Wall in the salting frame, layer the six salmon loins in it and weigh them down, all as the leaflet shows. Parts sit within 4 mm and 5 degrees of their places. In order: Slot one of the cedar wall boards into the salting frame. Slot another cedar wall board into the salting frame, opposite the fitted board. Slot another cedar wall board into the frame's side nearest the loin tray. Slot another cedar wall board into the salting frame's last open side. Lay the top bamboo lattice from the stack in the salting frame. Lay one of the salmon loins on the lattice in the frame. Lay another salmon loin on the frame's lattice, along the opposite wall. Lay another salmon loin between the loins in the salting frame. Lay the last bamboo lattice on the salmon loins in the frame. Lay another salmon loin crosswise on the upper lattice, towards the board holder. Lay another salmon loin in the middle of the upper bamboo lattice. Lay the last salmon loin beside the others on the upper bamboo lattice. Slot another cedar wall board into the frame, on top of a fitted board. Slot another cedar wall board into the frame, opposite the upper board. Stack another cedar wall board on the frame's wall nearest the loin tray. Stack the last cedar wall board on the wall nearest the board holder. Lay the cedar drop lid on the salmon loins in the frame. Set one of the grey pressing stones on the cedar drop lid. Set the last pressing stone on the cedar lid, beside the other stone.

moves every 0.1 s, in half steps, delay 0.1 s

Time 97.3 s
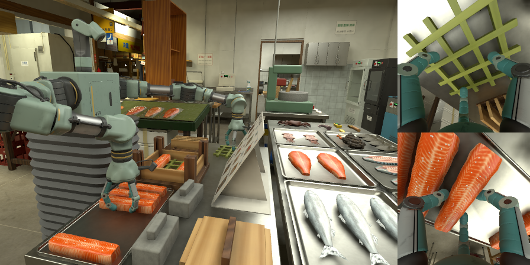C514 R448593416500600501481501402053t500462647i529516646m472516646e400512369 L556591571500600500468500405096t500557647i549472647m451472647e487520584

R515446528500526500500
R530454547500536500500
R542462560500544500500
R548466569499548501500
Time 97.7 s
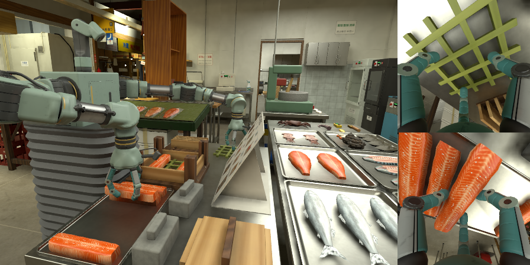C514 R450586420500600501470501405053t500462646i529516646m472516646e402509370 L555591571500600500468500405096t500557647i549472647m451472647e487520584

R551468574500548500500
R550470576500548500500
R549470577501548499500
R546472577500550500500
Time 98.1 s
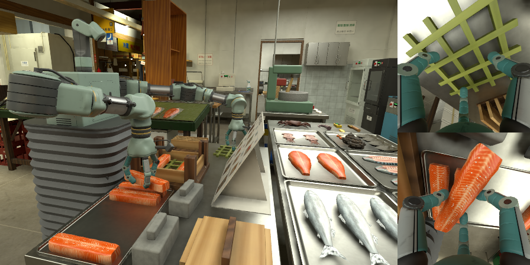C514 R460580433500600500442500418053t500462646i529516646m472516646e416507377 L556592571500600500468500405096t500557647i549472647m451472647e487520584

R545472579500550500500
R540472580500550500500
R536470582501548499500
R531470582501548499500
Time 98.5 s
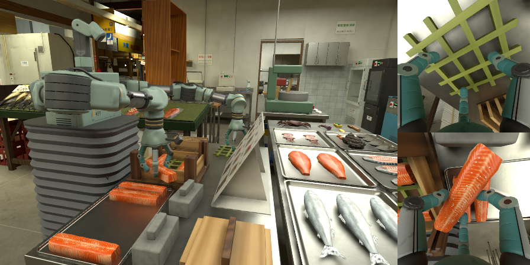C514 R467576446500600500421500438053t500462646i529516646m472516646e429506385 L556592571500600500468500405096t500557647i549472647m451472647e487520584

R525470582501548499500
R521470584500550500500
R517470586500550500500
R512470587500550500500
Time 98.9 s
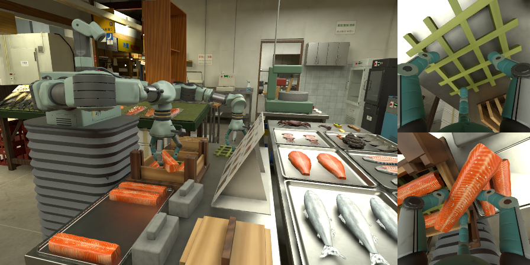C514 R472572459500600500407500463053t500462646i529516646m472516646e440506395 L556592571500600500468500405096t500557647i549472647m451472647e487520584

R508470589501548499500
R503470589501548499500
R500470589501548499500
R500470589500550500500
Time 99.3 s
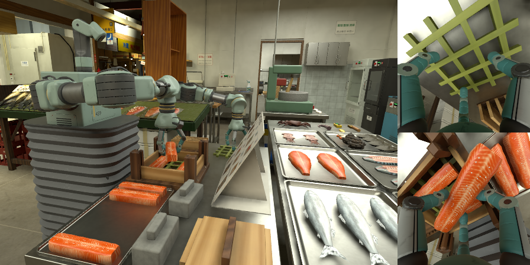C514 R474567474500600500401500490053t500462646i529516646m472516646e449506407 L556592571500600500468500405096t500557647i549472647m451472647e487520584

R500472586500548500500
R499476581500544500500
R497490560500532500500
R497512536500522500500
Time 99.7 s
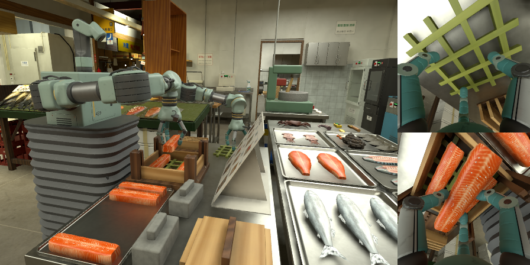C514 R474563489500600500401500517053t500462646i529516646m472516646e456505419 L556592571500600500468500405096t500557647i549472647m451472647e487520584

R498546514
R497576503
R497584500
R497572500
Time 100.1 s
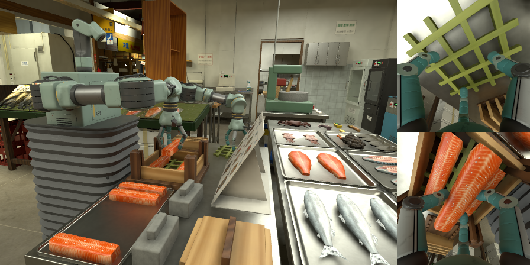C514 R475572492500600500403500524053t500462646i529516646m472516646e458510424 L556592571500600500468500405096t500557647i549472647m451472647e487520584

R497544500
hold
hold
hold
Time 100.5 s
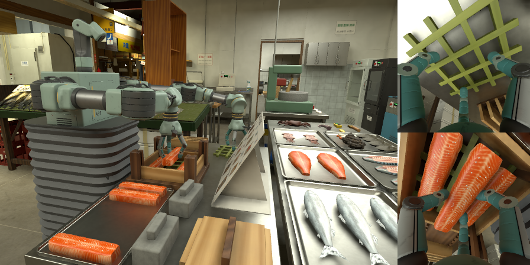C514 R475580492500600500403500523053t500462646i529516646m472516646e458516424 L556592571500600500468500405096t500557647i549472647m451472647e487520584

hold
hold
R497496497
R498496496
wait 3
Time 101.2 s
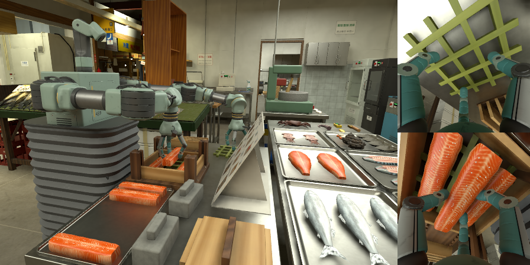C514 R475580492500600500403500523053t500462646i529516646m472516646e458516423 L556592571500600500468500405096t500557647i549472647m451472647e487520584

R496508499
R496522499
R494538497
R496546499
R496542499
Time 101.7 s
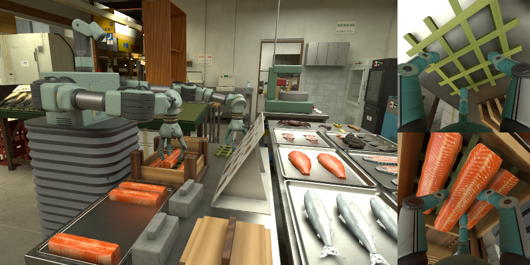C514 R474583492500600500403500523053t500462646i529516646m472516646e458519423 L556592571500600500468500405096t500557647i549472647m451472647e487520584

R497532500t500506498i499497499m501496499
R497518500t500502500i500499500m500499500
Rt500499500i501500500m499500500
R499496499t500498500i502501500m498501500
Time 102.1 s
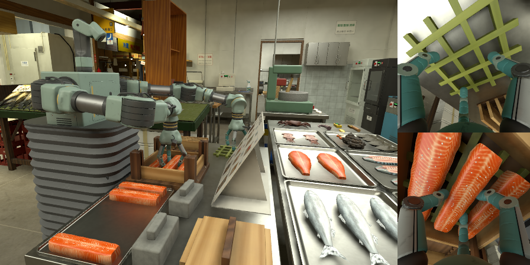C514 R474589492500600500403500523054t500461646i529516646m471516646e458523424 L556592571500600500468500405096t500557647i549472647m451472647e487520584

R497490497t500498500
hold
Ri501500500m499500500
R499496499m499500500
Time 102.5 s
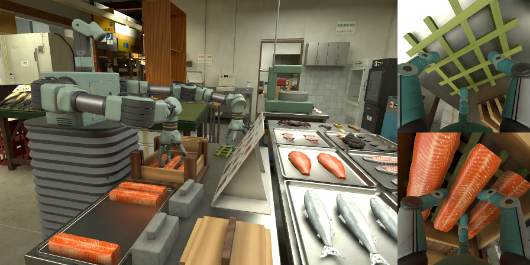C514 R474589492500600500403500523058t500459647i531517646m470518646e458523424 L556592571500600500468500405096t500557647i549472647m451472647e487520584

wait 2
Ri501499500 L494512500500502497500
L494526500
L494540500
L494538497t500496500i497502500m504502500
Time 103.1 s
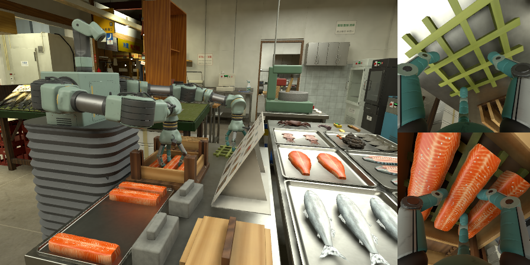C514 R474589492500600500403500523059t500459647i531517646m469518646e458523424 L556593571500600500467500406096t500557647i549472647m451472647e487521585

L496528496t500488500i490506500m510506500
L494512495i490506500m510506500
Lt500495500i496503500m504502500
Lt500505500i496503500m499500500
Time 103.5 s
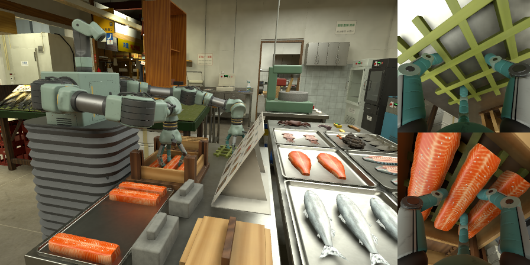C514 R474589492500600500403500523060t500459647i532517646m469518646e458522424 L556599571501600500467500406084t500550647i542475647m456475646e487524583

Li500501500m499500500
Lt500496499i496503499m504503500
Lt500490499i492506499m510506500
Rt500500499 Lt500487499i488508498m513508499
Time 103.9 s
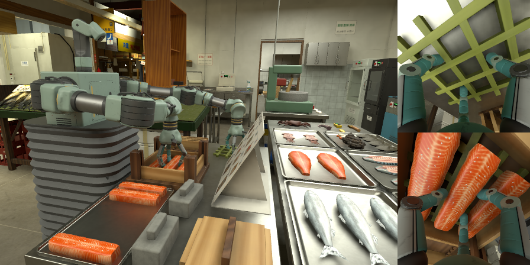C514 R474589492500600500403500523060t500459647i532517646m469518646e458523424 L556599571501600500467501406085t500553647i541475647m456474646e487525583

Ri500499499 Lt500490499m513508499
Lt500488499i491508499m512508499
R499486499 L494488497499498499500m508507499
R499464499i500499500 L494466497499496499500i492509499
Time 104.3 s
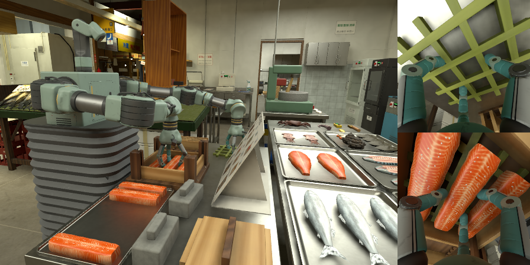C514 R474589492500600500403500523060t500459646i532517646m469518646e458523424 L556599571500600500467501406077t500549647i537476646m461476646e487525583

R497442497500498500500t500500501 L493434496499486499500m507508499
R496430496500494500500t500501501i500500501m499500500 L487396494500472500500
R495438482500484500500t500502501i502503501m497502500 L475376486500460500500
R494456459500470500500 L464372478500452500500i493510498
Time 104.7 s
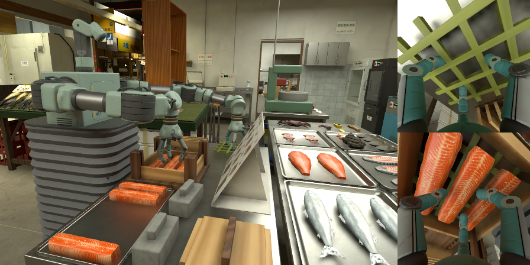C514 R475582491500600500403500522060t500459646i532516646m469518646e458517423 L555591570501600500474500404076t500549647i537476647m462476646e486519586

R496476436500458500500t500501500i503503500m497502500 L452384467500450500500
R498488419500452500500 L439400457500448500500
R498496414500450500500t500499500 L425418445499450501500
R496498410500450500500 L411434437499450501500i493510498m506508499
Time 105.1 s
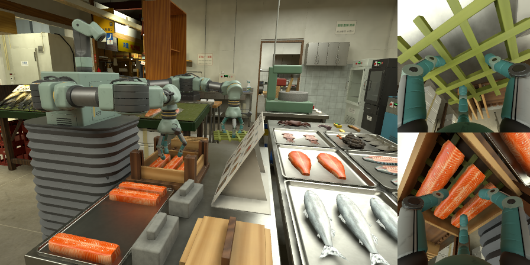C514 R474576483500600500400500502063t500461647i534520646m466520646e455512416 L549572566501600500501500400076t500550647i537477647m462476646e483507594

R492500411500450500500t500498500i501501500m499501500 L401450428499450501500
R486500411500450500500t500499500 L390464421500450500500
R482500413500450500500t500499500m499501500 L383476415499450501500
R475500415500450500500 L381484410499452501500
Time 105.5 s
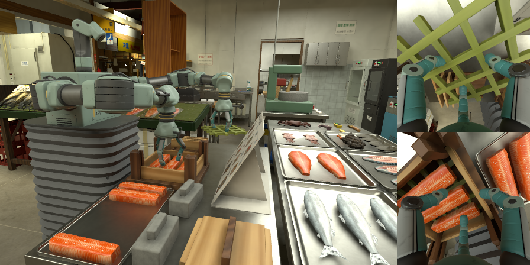C514 R473576469500600500404500474066t500459647i535520646m465520646e447509404 L534563555501600500529500404076t500550647i537477647m462477646e480501601

R467502418500450500500t500499500i501501500m499501500 L383488406499452501500i494510498m505509499
R460502423499450499500 L385490403499452501500e516516474
R453502424499450499500t500499500m499500500 L388488400499452501500
R449500426499450499500 L391488397499452501500
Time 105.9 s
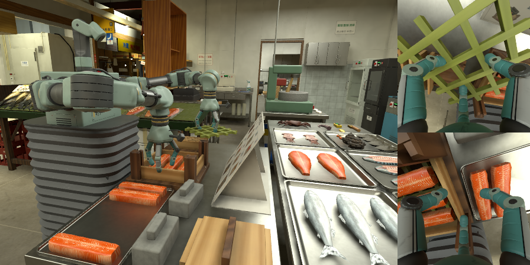C514 R469577455500600500415500447068t500458647i536521646m464521646e437506393 L515561540501600500554499416076t500550647i537477646m462477646e480502601

R444502430500450500500t500499500i501500500m499500500 L395490396499452501500
R442504433500450500500t500499500 L399490391499454501500i495510499m504509499
R443510437499450501500t500499500m499501500 L402488388500454503500
R446514443500450500500t500499500 L406488387500454500500
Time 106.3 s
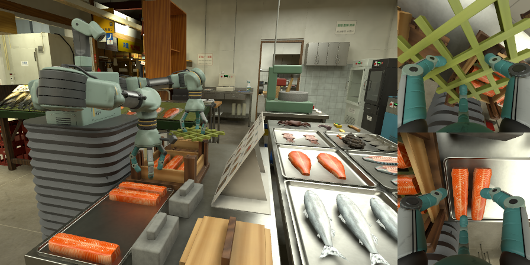C514 R460578443501600500434501425069t500458647i537521646m463521646e426505383 L497560523501600500575499434076t500550647i537478646m462477646e484504592

R452522448499450501500 L407492385500452500500
R458532457500450500500 L410496385500450500500
R467538467500454500500 L419506396499452501500
R478542480500460500500 L434518415499458501500i496509498m503509499
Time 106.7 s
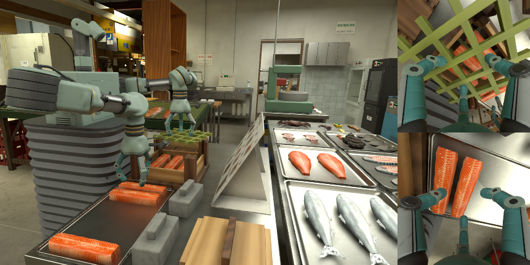C514 R452581434501600500458500409070t500457647i537521646m463522646e415505376 L482559503501600500590499456076t500550647i537478647m462477646e489505573

R487536491500470500500 L456542444499468501500
L476568473
L491584492
L496582502
